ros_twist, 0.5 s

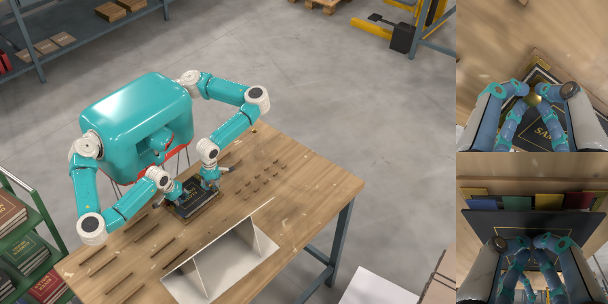R 311 -59 57, 2 41 -91, -72 64 27, 9, tips 0 -11 123, 12 0 123, 0 11 123, -12 0 123. L 351 69 55, 0 1 -100, 99 -12 0, 16, tips 0 14 122, 14 0 122, 0 -16 122, -16 0 123. Base. Camera 1316 -731 1494, -52 48 -71, 71 70 -4

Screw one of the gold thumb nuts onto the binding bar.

right_twist: {linear: {x: 0.000, y: 0.000, z: 0.000}, angular: {x: 0.00, y: 0.00, z: 0.00}}
right_gripper: {position: 0.015}
right_thumb: {thumb_x: 0.000, thumb_y: 0.000, thumb_z: 0.000}
right_index: {index_x: 0.000, index_y: 0.000, index_z: 0.000}
right_middle: {middle_x: 0.000, middle_y: 0.000, middle_z: 0.000}
right_ring: {ring_x: 0.000, ring_y: 0.000, ring_z: 0.000}
left_twist: {linear: {x: 0.003, y: -0.002, z: -0.002}, angular: {x: -0.01, y: 0.02, z: -1.61}}
left_gripper: {position: 0.001}
left_thumb: {thumb_x: 0.000, thumb_y: -0.002, thumb_z: 0.000}
left_index: {index_x: -0.002, index_y: -0.002, index_z: -0.002}
left_middle: {middle_x: 0.000, middle_y: 0.002, middle_z: -0.002}
left_ring: {ring_x: 0.004, ring_y: 0.000, ring_z: -0.004}
cmd_vel: {linear: {x: 0.000, y: 0.000}, angular: {z: 0.000}}
